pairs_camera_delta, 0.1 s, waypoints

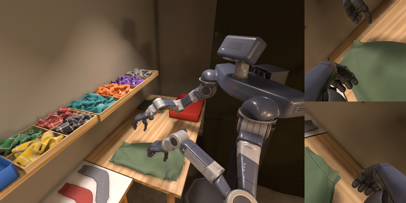R -86 190 1075, -7 87 48, -98 -15 13, 51, tips 15 14 124, 21 80 125, 4 80 126, -13 80 122, -28 82 109. L 39 302 852, 0 86 50, 78 31 -53, 58, tips 15 -10 124, 21 -83 125, 4 -83 126, -13 -84 122, -28 -86 109. Base. Camera 801, -6 -89 -46

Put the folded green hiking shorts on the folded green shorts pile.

R: position x=+11 y=+8 z=+4 rotation rx=-0.8 ry=+3.1 rz=+1.4 grip=+10 thumb thumb_x=+0 thumb_y=-5 thumb_z=+0 index index_x=+0 index_y=+5 index_z=+0 middle middle_x=+0 middle_y=+5 middle_z=+0 ring ring_x=+0 ring_y=+5 ring_z=+0 little little_x=+0 little_y=+5 little_z=+0 | L: position x=-9 y=+9 z=+5 rotation rx=+0.1 ry=-0.1 rz=+0.0 thumb thumb_x=+0 thumb_y=+0 thumb_z=+0 index index_x=+0 index_y=+0 index_z=+0 middle middle_x=+0 middle_y=+0 middle_z=+0 ring ring_x=+0 ring_y=-1 ring_z=+0 little little_x=+0 little_y=+0 little_z=+0 | base forward=+0 left=+0 turn_left=+0.1
